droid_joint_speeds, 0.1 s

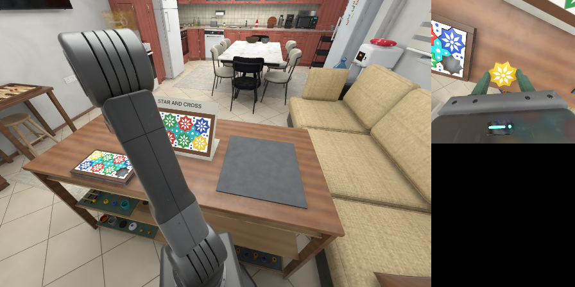R joints -28 31 92 0 57 30, 490 154 97, 0 -1 -100, -3 -100 1, 58. Torso joints 342. Base. Camera -86 -17 633, 75 -16 -64, -21 -98 0

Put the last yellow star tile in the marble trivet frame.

[-0.39, 0.26, -0.30, 0.00, 0.04, 0.39, 0.56, 0.000, 0.000, 0.000, 0.00]
